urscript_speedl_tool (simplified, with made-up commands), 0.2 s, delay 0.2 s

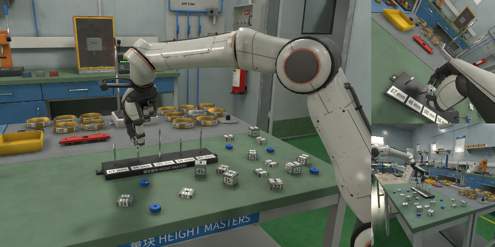R -151 330 944, 10 99 3, -37 1 93, 29, tips 21 40 176, 34 91 178, 9 91 178, -14 61 80, -31 59 72. Base. Camera 1219, 0 29 96, 100 -1 0

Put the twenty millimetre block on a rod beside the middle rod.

speedl(in_tool([0.002, 0.004, 0.006, 0.00, 0.00, 0.00]), a=5)
rq_move(229)
set_thumb([0.000, 0.000, 0.000])
set_index([0.000, 0.000, 0.000])
set_middle([0.000, 0.000, 0.000])
set_ring([0.000, 0.000, 0.000])
set_little([0.000, 0.000, 0.000])
set_base([0.000, 0.000, 0.00])
